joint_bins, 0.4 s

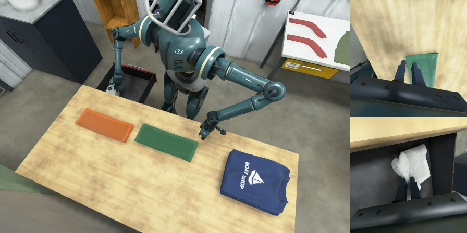R joints 19 67 -69 93 -153 58 32, 323 -484 742, 15 -40 -90, 31 -85 43, 10. L joints 43 100 -84 135 -124 51 139, 258 378 921, 17 0 -99, 99 0 17, 17. Torso joints 494. Base. Camera 652 517 1936, -34 -32 -88, -65 76 -3

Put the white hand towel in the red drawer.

127 115 118 130 103 144 151 15 128 128 128 128 129 128 128 39 127 128 128 128
